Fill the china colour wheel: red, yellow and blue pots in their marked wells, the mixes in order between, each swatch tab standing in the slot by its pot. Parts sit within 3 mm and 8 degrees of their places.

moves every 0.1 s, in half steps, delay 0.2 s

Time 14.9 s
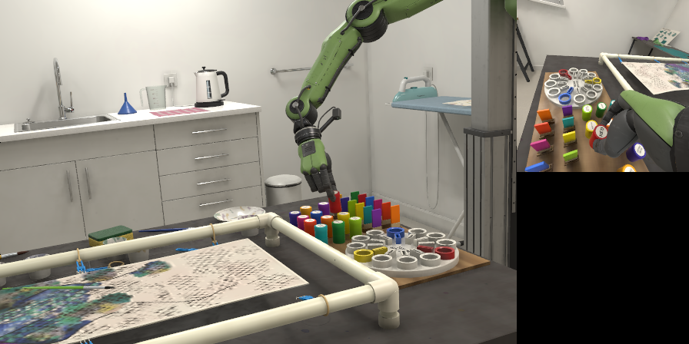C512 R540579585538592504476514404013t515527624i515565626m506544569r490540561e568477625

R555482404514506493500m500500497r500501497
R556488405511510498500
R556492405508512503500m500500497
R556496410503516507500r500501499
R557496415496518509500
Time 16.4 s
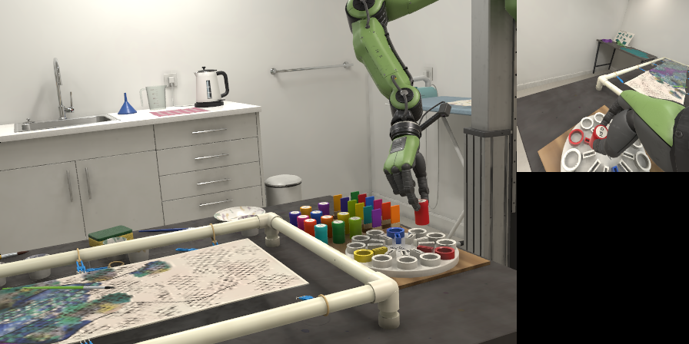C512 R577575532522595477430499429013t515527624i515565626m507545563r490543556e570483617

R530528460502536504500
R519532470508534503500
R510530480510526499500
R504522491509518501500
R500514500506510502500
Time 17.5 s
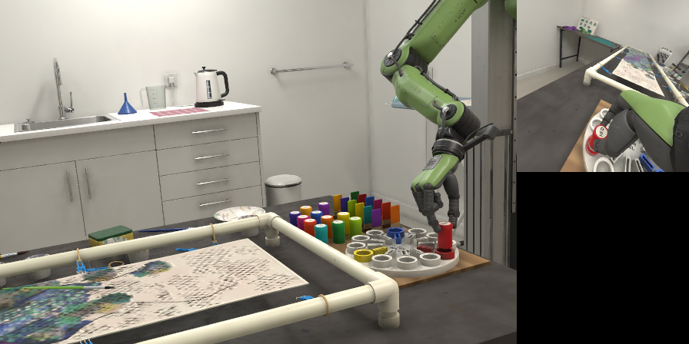C512 R584584523511596476410499456013t515527624i515565626m507545563r490543556e589511615

R499506502498492499500
R500512500500494500500
R500516500500492500500
R500518500500490500500
R499518502500492500500
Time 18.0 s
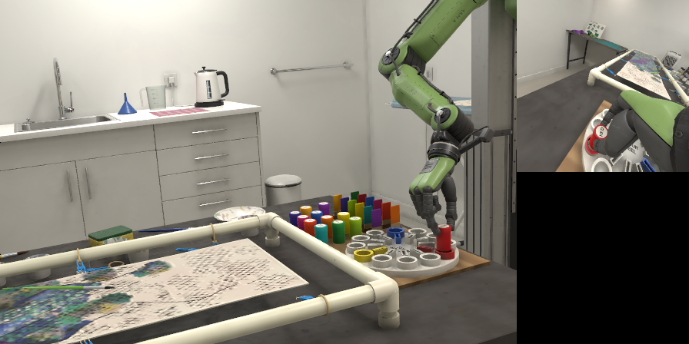C512 R583586523513596476414498448013t515527624i515565626m507545563r490543556e589511616

R500512500500496500500
R500504500500498500500
hold
hold
Rt501510498i502490497
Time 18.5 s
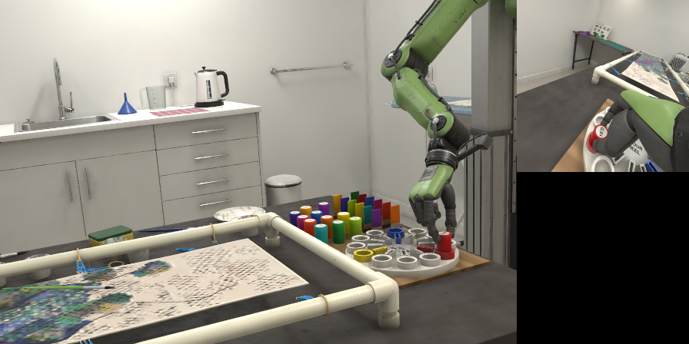C512 R583589523514596477417498444013t515527624i515565626m507545563r490543556e590512616

Rt500503499i500497499
Rt500499500i500501500
Rt500498500i500502500
Rt500497500i500503500
Rt500496500i500504500
Rt500493500i500508500m500499505r500499504
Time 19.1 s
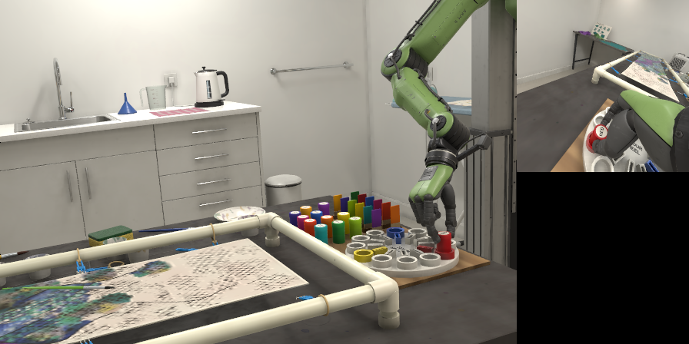C512 R583589523514596477417498444016t515524624i515567626m507545563r490543556e590512616

Rt500496500m500500506r500499505
Ri500504500m500500506r500499506
Rm500500506r500499505
Rr500499505
Rm500500503
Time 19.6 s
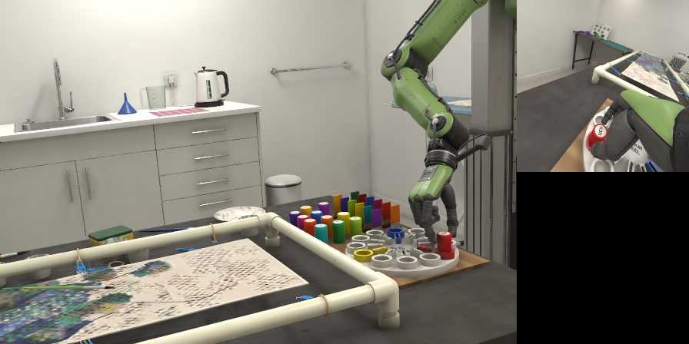C512 R583589523514596477417498444026t515519624i515575626m507544570r490541562e590512616

hold
R502498501
hold
hold
R500500500
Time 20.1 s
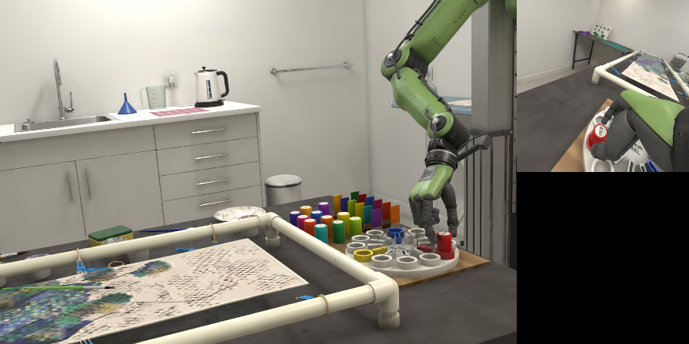C512 R583589523514596477417498444026t515519624i515575626m507544574r490540566e590512616

hold
R500490500e500490500
R500474500e500474500
R500458500e498460499
R500448500e496452500
R500442500e494448501
R500448500e497450501
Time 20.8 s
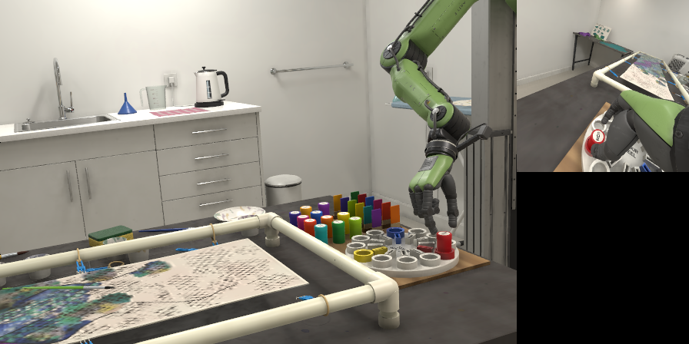C512 R583581523514596476417498444026t515519624i515575626m507544574r490540566e589504616

R500456500e503456499
R500470500e508466498
hold
hold
hold
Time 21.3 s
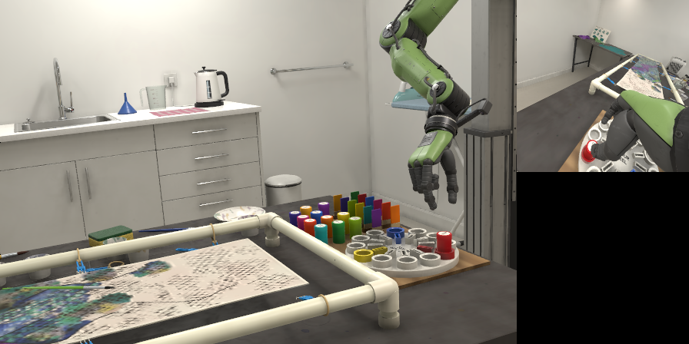C512 R583571523514596477417498444026t515519624i515575626m507544574r490540566e590494616

hold
hold
R488500518503506502500
R471500541508514503500
R456502564509522504500
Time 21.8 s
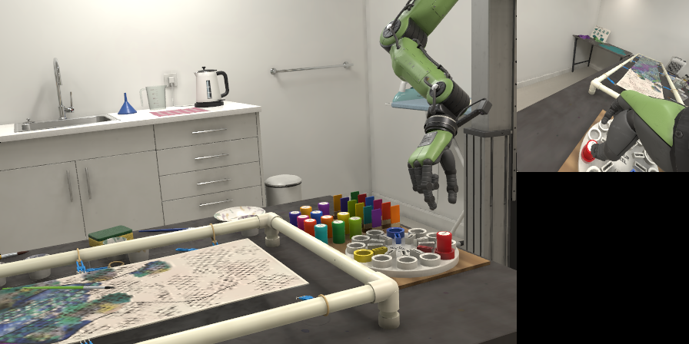C512 R582572525513597477416499445026t515519624i515575626m507544574r490540566e589494616

R447502578511526505500
R443502585512528508500
R442502586512530510500
R443504585512530510500
R443506585510530511500
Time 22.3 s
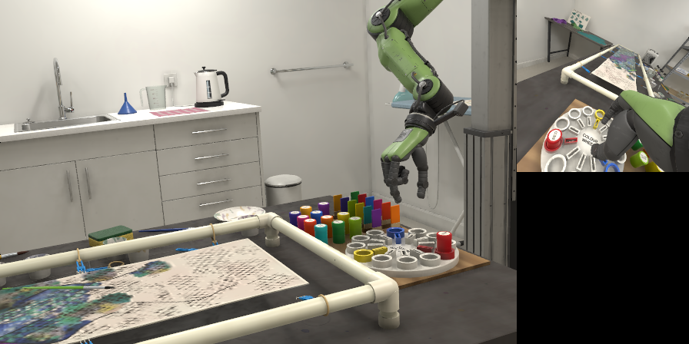C512 R568572545504599485406498466026t515519624i515575626m507544574r490540566e582485623

R440508585510530511500
R442514586510530511500
R443520585510530511500
R445528581510532511500
R448538576508532510500
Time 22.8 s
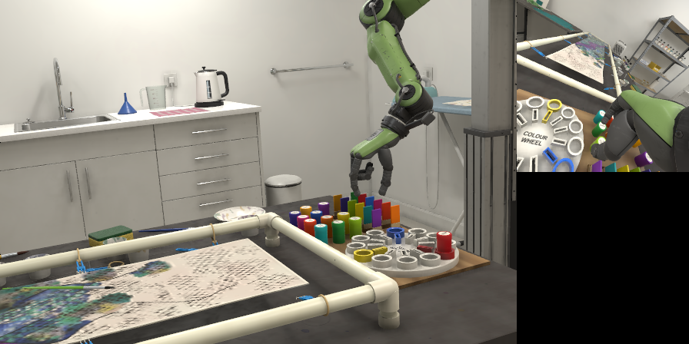C512 R553575567491599494401491492026t515519624i515575626m507544574r490540566e580480628

R456546564506530506500
R474544540503524502500
R488536518500518500500
R497520505500510500500
R500506500500504500500
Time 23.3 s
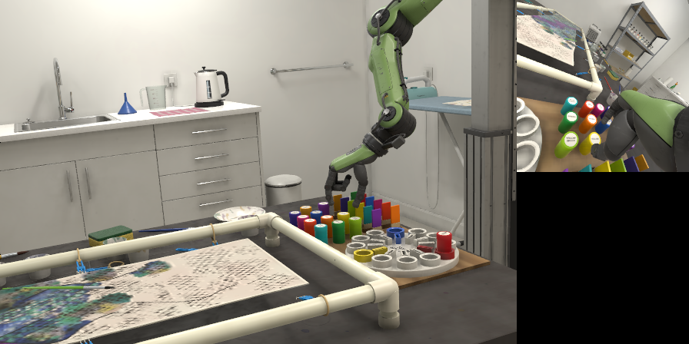C512 R543586582487599501402487515026t515519624i515575626m507544574r490540566e586488627

hold
hold
R500500500
hold
R500506500t500505500i500494500
R499520502499500497500
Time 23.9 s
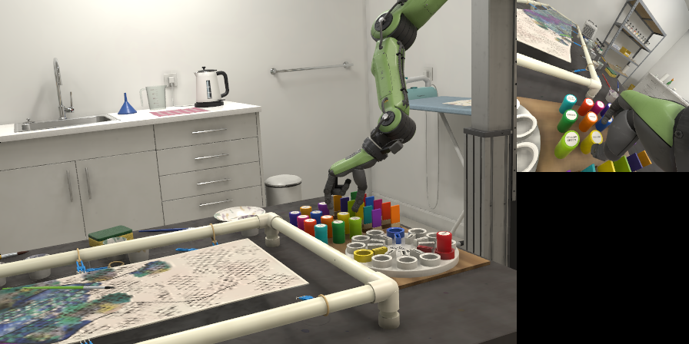C512 R543587582487599501402487517026t515519624i515575626m507544574r490540566e587489627

R499526502500502496500i500494500
R500524500t500504500i500494500
R500516500501500498500i500494500
Rt500504500i500494500
R502502501500500500500t500501500i500497499
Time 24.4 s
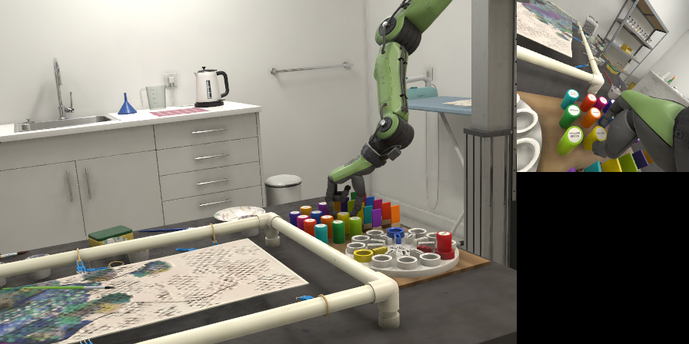C512 R543592582489599502402489518016t515525624i515567626m507544574r490540566e590493624

Rt500506499i501492498m500500499r500500499
R501492498500498500500t501511497i502488496m500500497r500500497
R501478498502492501500t501513496i502487496
R499458494505484503500t501514496i502487496m500500497r500500497
R500438488508474505500t501514497m500500497r500500497
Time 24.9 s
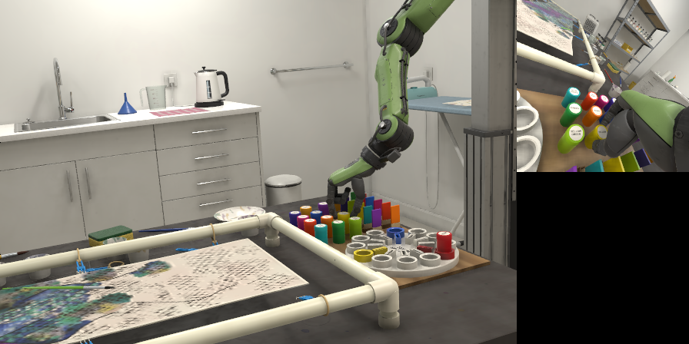C512 R543591582489599502402489517014t515525624i515564625m507544572r490540564e589492625

R506434466507468504500m500500497
R507442433503466502500m500500497r500500497
R506458409500466500500
R503474395498466496500m500500497r500501497
R503488392498466496500
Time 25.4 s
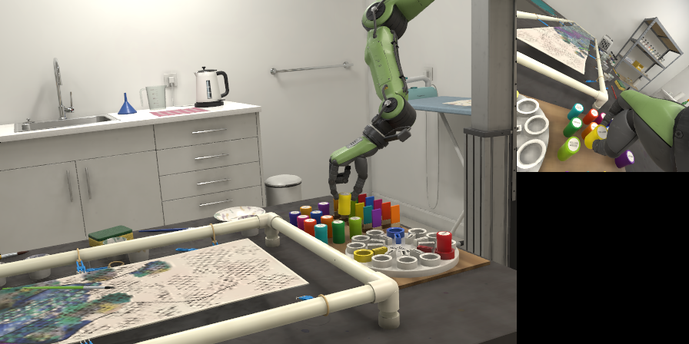C512 R544577572485599503401486491013t515526624i515564625m507544567r490540560e580481625

R500496393498464496500m500500497r500501498
R500502393498464496500
R500508393497466498500
R502516401497468498500m500501499r500501499
R500526415497470498500
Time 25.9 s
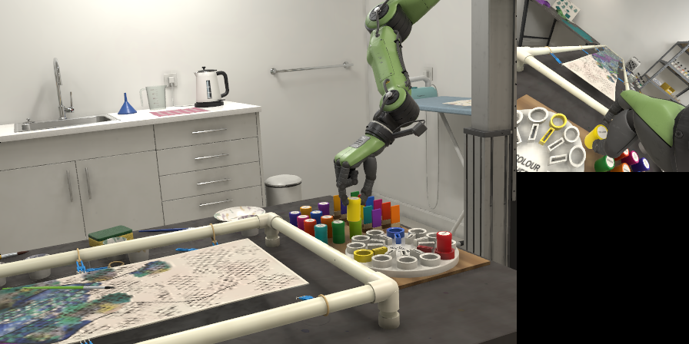C512 R544576544488599497409488461013t515526624i515564625m507544564r490542557e584488613

R500532441497476498500
R500530471498484499500
R499522494500492500500
R499510502
R499502502500500500500
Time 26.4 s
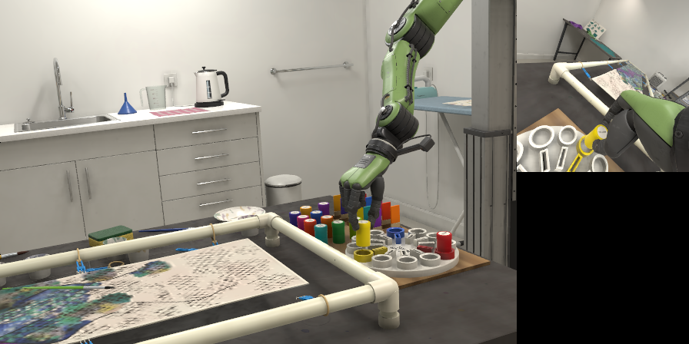C512 R545583528491599493419489443014t515526624i515564625m507545563r490543556e591495601

hold
hold
R498502499503514499500
R497508498507526497500
R499514497507522497500
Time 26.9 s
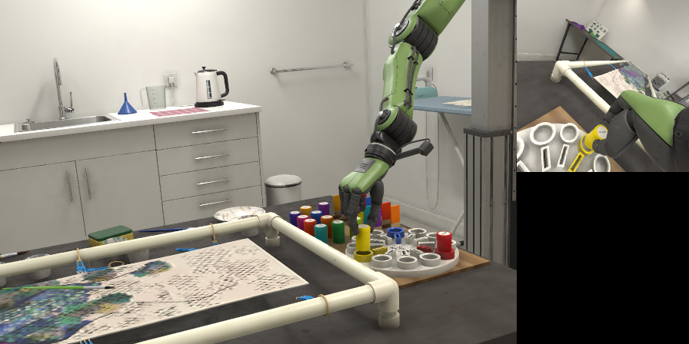C512 R544584528491599494417490445014t515526624i515564625m507545563r490543556e592496600

R500518500504510498500
R499520502501500498500
R497518501501494498500
R500512500
R500504500500498500500
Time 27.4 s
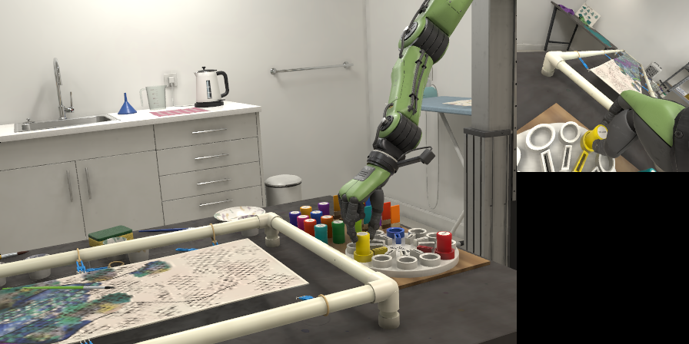C512 R544589528493600498413493452014t515526624i515564625m507545563r490543556e596498593

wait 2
Rt500507499i501494499
Rt500501500i500500501
Rt500499500i500501500
R500500500t500497500i500502500
Rt500496500i500503499
Rt500493500i500509500m500499503r500499502
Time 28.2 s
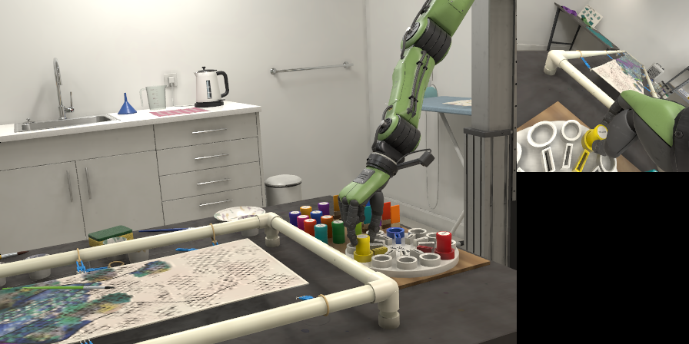C512 R544589528493600498413493451016t515524625i515566626m507545563r490543556e597498592

Rt500496500i500508500m500499506r500499505
Rr500498508
Rm499500506
Rm499500505r500499505
Rm500499505
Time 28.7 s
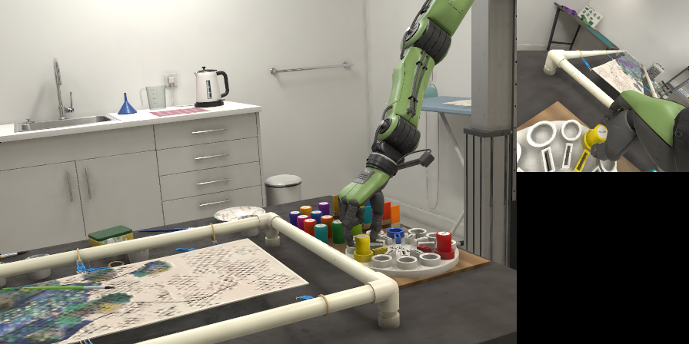C512 R544589528493600498413493451026t515518625i515575626m507544568r490541562e597498592

R502498501m500500502
Rm500500501
R503496502m500500501
R502492501
R501484503497502501500
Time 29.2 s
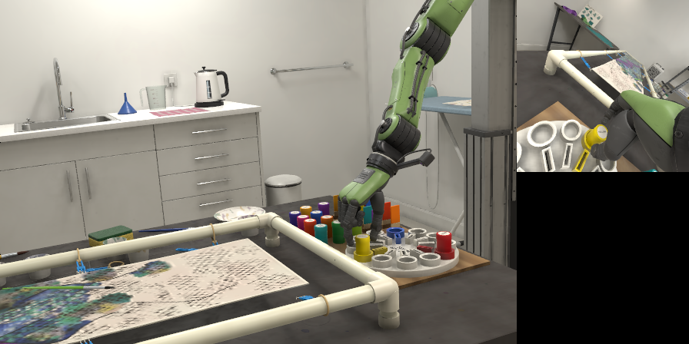C512 R544589528493600498413493451026t515518625i515575626m506544574r490540566e596498593

R496476517498506503500
R489470543500510504500
R482472569503514507500
R479480589504516505500
R477486595504518505500
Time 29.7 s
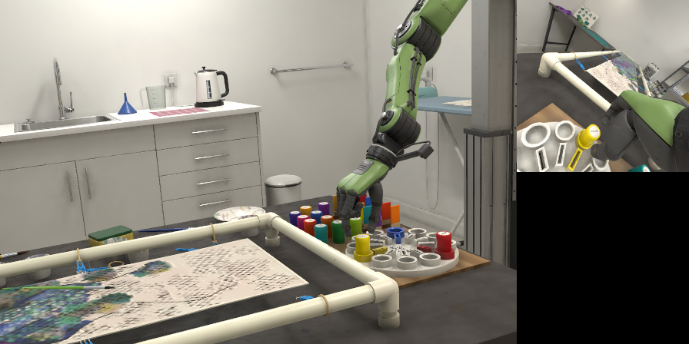C512 R543583534491600498411491455026t515518625i515575626m506543574r490540566e590494604

R476492596502520504500
R473496597502520504500
R475500598502520504500
R475504598504520505500
R473508597505520503500
